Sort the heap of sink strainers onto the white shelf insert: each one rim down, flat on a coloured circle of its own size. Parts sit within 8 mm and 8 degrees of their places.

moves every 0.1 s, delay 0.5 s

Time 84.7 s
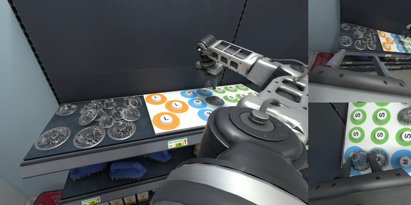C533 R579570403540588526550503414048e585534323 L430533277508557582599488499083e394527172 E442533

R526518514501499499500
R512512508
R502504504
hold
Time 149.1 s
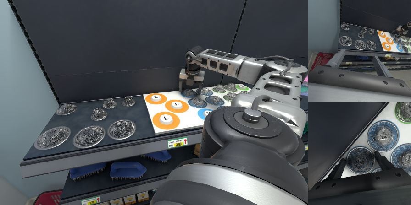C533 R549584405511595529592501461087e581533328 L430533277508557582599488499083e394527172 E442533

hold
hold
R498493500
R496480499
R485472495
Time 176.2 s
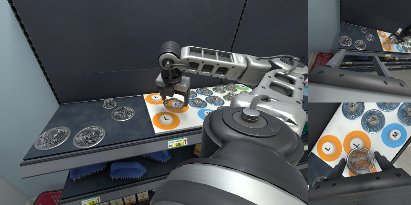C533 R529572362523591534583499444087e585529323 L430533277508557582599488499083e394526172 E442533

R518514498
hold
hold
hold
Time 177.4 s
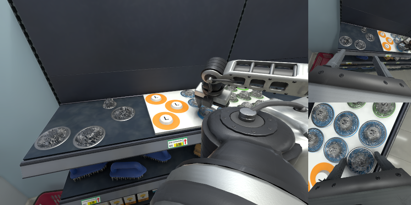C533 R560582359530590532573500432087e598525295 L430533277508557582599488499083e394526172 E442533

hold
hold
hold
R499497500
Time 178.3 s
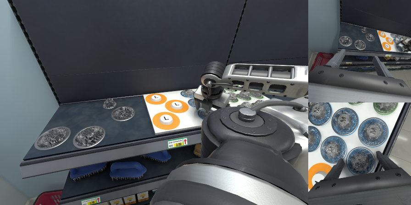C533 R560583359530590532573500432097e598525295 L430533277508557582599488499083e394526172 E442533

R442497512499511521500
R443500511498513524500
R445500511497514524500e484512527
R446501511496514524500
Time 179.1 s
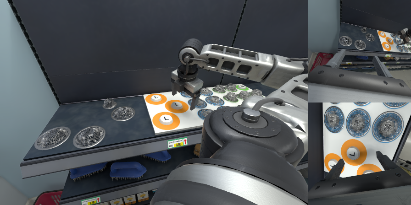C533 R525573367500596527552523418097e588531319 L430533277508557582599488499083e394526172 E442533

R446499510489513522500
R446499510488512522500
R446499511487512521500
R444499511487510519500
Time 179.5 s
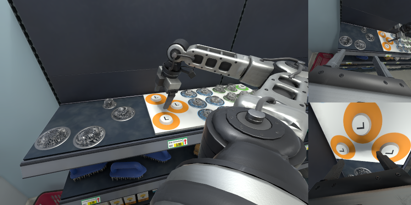C533 R502573371472594520525527407097e581533328 L430533277508557582599488499083e394526172 E442533

R443499512488508516500
R451500511492505511500
R463501509496503505500
R480500505499501502500
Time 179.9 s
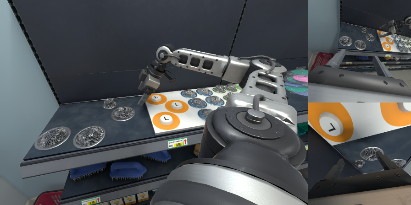C533 R478572376446584511500514401097e571534336 L430533277508557582599488499083e394526172 E442533

hold
R500500500
hold
R499502500500500500466
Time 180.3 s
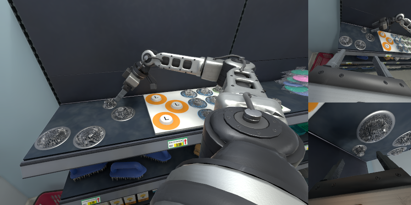C533 R458572381434575506491500400097e558535344 L430533277508557582599488499083e394526172 E442533

R496506500
R491511500
R487516501
R485519501
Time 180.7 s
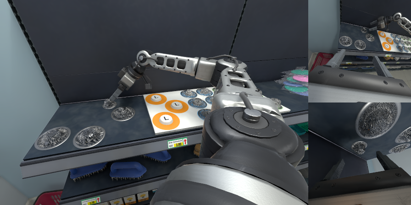C533 R456572381433574506491500400097e557535345 L430533277508557582599488499083e394526172 E442533

R484519501
R484517501e486501505
R487514501
R490510501
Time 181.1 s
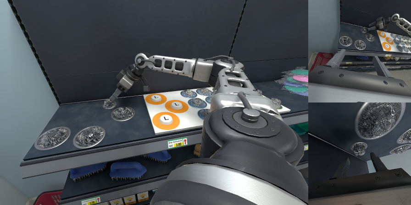C533 R452576381433574506491500400063e554536346 L430533277508557582599488499083e394526172 E442533

R495506501
hold
hold
hold
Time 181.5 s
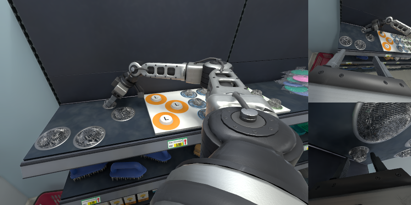C533 R446584382433574506491500400063e548538348 L430533277508557582599488499083e394526172 E442533

R501500500500500500478
hold
hold
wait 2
R500500500500500500493
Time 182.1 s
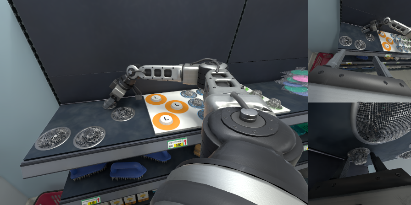C533 R445585382433574506491500400063e547538348 L430533277508557582599488499083e394526172 E442533

R500500500500500500504
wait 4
R501486500
R506472501
R524466504500502499500
R543470506499504498500
R557480509497507497500
R563492510496511495500
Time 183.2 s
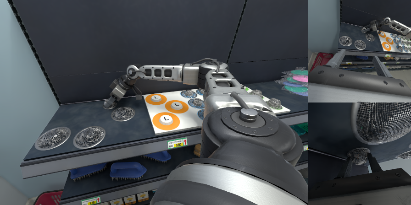C533 R445585382434574506491500400047e547538348 L430533277508557582599488499083e394526172 E442533

R566499511494517493500
R567502511493521491500e534501479
R567502512493524491500e530502479
R566502512494525491500e527502479
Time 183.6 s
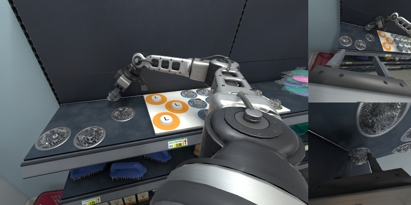C533 R458572384435576508486499401047e559535344 L430533277508557582599488499083e394526172 E442533

R567501512495526492500e525500478
R567501513496527492500
R567501514498528493500
R567501514499528493500
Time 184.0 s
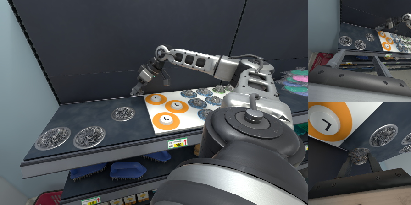C533 R486571388447583517461494408047e574534334 L429533277508557582599488499083e394526172 E442533

R567501514500528494500
R567500515501528495500e512499484
R567500516502528495500
R567500517503527496500
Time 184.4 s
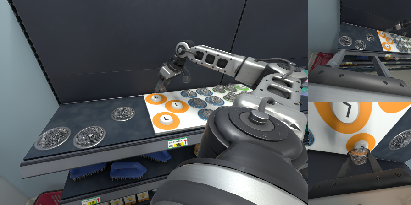C533 R515571393466589529428494431047e584534325 L430533277508557582599488499083e394526172 E442533

R567499517505527496500
R567499517507528497500e506498490
R566499518508527497500e504502493
R566499519509527498500
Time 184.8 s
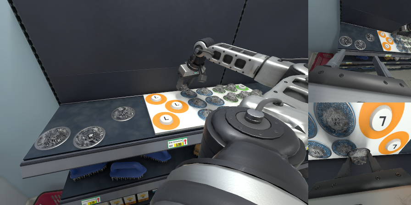C533 R544572399487591539406501467047e589532317 L430533277508557582599488499083e394526172 E442533

R565498519511526498500
R565498519511525498500
R565498519511522499500
R563499520510518499500e493507511
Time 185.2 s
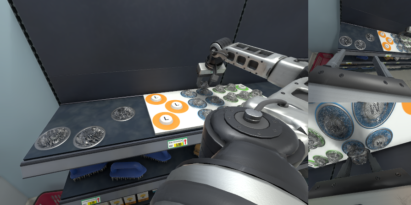C533 R573571406509588547400506507047e592531313 L430533277508557582599488499083e394526172 E442533

R561502519508513499500
R556505518505509499500
R545511514503505499500
R532516511
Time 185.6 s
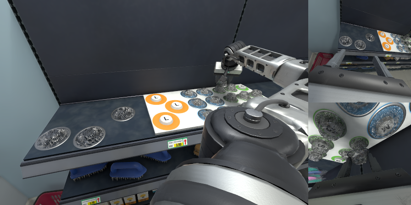C533 R601571414530580552411504545047e591531314 L430533277508557582599488499083e394526172 E442533

R518513507501500499500
hold
hold
hold
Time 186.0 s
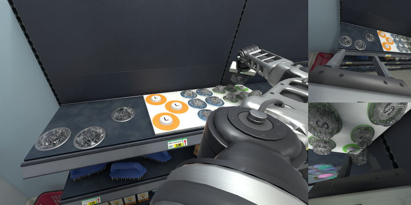C533 R626573421540575552420500561047e585535323 L429534277508557582599488499083e394527171 E442533

hold
hold
R498507500
R497513499
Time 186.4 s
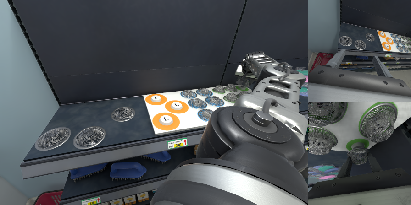C533 R633577423541574553421500561047e581536328 L430534277508557582599488499083e394527171 E442533

R498514499
R500511499
R500507499
hold
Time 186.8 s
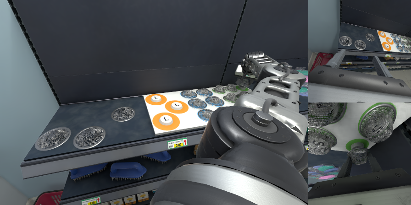C533 R633578423541574553421500561047e581537328 L430534277508557582599488499083e394526172 E442533

hold
R500500500500500500511
hold
hold
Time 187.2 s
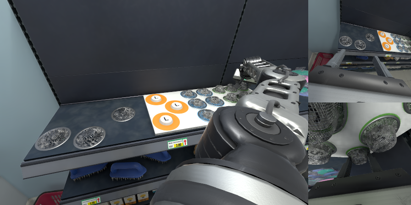C533 R632583422541574553421500561047e582538327 L430534277508557582599488499083e394526171 E442533

hold
R500498500
R496487499
R491476496
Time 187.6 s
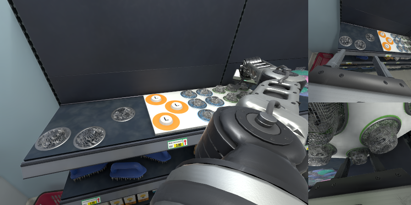C533 R632583422541574553421500561058e582538327 L430534277508557582599488499083e394527172 E442533

R479476490
R468482484499500501500
R460488481
R452493477498500502500
R444498473496500503500
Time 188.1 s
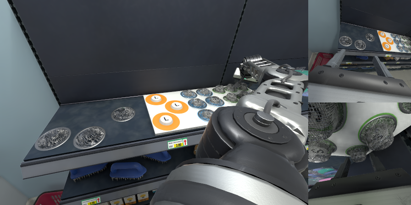C533 R630578422541574553421500561058e584536324 L430534277508557582599488499083e394526171 E442533

R440501470495500504500
R438502470494499505500
R438502470493499505500
R438502470492500505500e498499503
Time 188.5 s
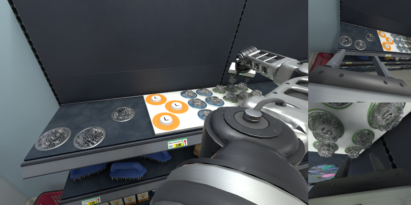C533 R614572414540575552421500561058e592530313 L430534277508557582599488499083e394526172 E442533

R439502470492500506500
R438502471492500506500
R438502470492499506500
R438502470492499506500e490503518
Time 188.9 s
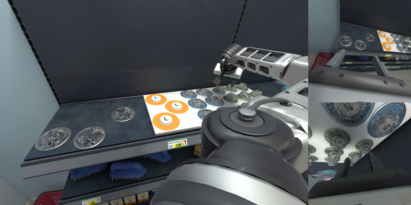C533 R588572402535581547420500560058e594526308 L430534277508557582599488499083e394526172 E442533

R438501470492500505500e487507523
R437501470492500505500e483507527
R437501470492499506500e480509529
R438501470492499506500
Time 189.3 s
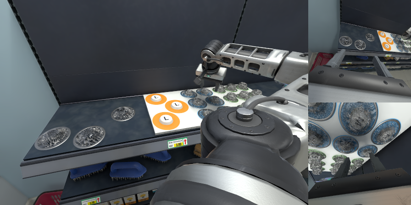C533 R562571389529588538420500560058e592525312 L430533277508557582599488499083e394526172 E442533

R438500470493500506500
R439501470493500505500
R439500470492499505500
R439500470492499505500
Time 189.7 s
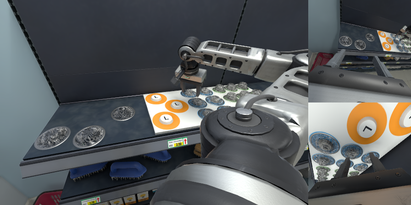C533 R536571376522593529420501560058e585528323 L430533277508557582599488499083e394526172 E442533

R439500470493500505500
R439500470493500505500
R439500470493500506500
R439500471493499506500
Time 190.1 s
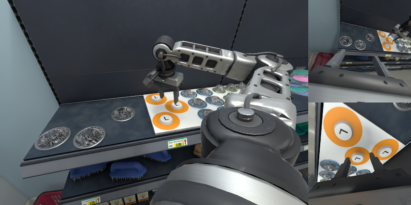C533 R510571364514597519419501559058e571532337 L430533277508557582599488499083e394526172 E442533

R440499471494499505500e444505511
R440499470495500504500e445497507
R440499470496500503500e445490503
R443499472497500503500e447490499
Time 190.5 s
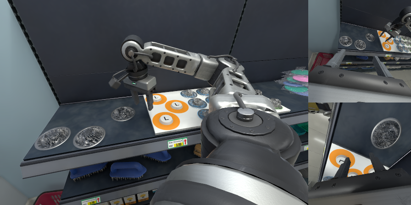C533 R484571351507599509419501559058e549537348 L430533277508557582599488499083e394526172 E442533

R452500478e453494495
R464500484e466496493
R481500491
hold
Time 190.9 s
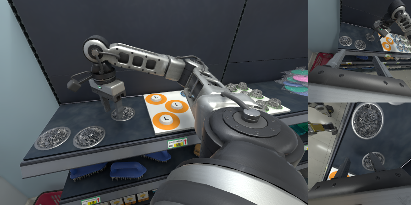C533 R458571339502600501419501558058e525536351 L430533277508557582599488499083e394526172 E442533

hold
hold
hold
R500502500500500500540
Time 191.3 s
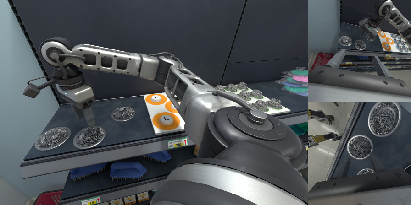C533 R442571331500600500419500558058e509534349 L430533277508557582599488499083e394526172 E442533

R500507500500500500540
R500514501500500500538
R500519501
R500522500
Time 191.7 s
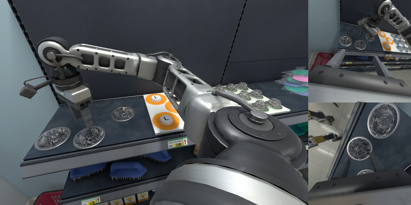C533 R442571331500600500419500558058e509534349 L430533277508557582599488499083e394526172 E442533

R500522500
R500522500
R500518500
R500513500
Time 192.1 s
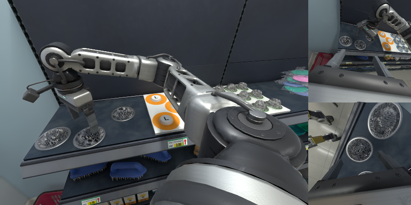C533 R442576332500600500419500558110e510536349 L430533277508557582599488499083e394526172 E442533

R500507500
hold
hold
hold
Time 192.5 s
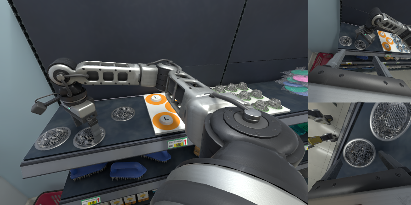C533 R442585331500600500419500558110e511540349 L430533277508557582599488499083e394526172 E442533

R500501500
R500502499
R500503499
R500504500
R500504500
R500504500
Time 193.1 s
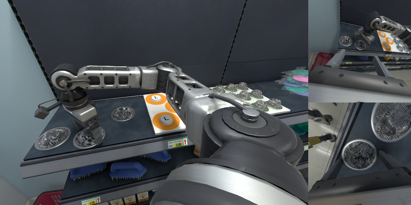C533 R442587332500600500419500558110e511541349 L430533277508557582599488499083e394526172 E442533

hold
hold
R500503500500500500489
hold
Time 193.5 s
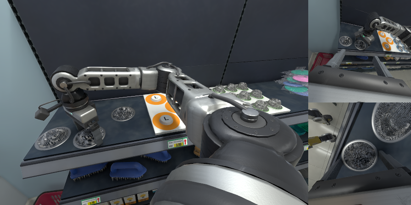C533 R442588331500600500419500558110e511541349 L430533277508557582599488499083e394526172 E442533

hold
hold
R500503500500500500492
hold
hold
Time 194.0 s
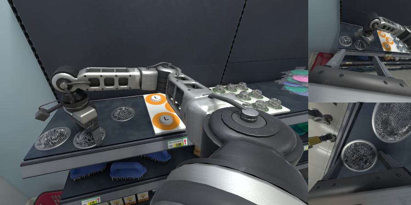C533 R442588331500600500419500558106e511541349 L430533277508557582599488499083e394526172 E442533

R501489501
R504475502
R516466508
R530468515
R541477521
R545488524
R547496525
R548499525500501499500
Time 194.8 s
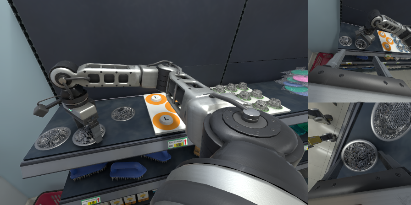C533 R443582332500600500419500558106e514538350 L430533277508557582599488499083e394526172 E442533

R548500525
R548500525500501500500
R548500525
R548500525500501499500
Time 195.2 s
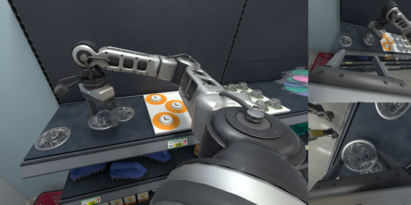C533 R461573341500600500419500558106e533536351 L430533277508557582599488499083e394526172 E442533

R547500525
R547500525
R548500525501501500500e533497480
R548501525e530500479
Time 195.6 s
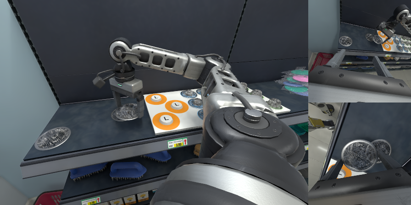C533 R482573351500600500420500559106e554535346 L430533277508557582599488499083e394526172 E442533

R548503525500501500500
R546507524500501499500
R537514519
R526518513
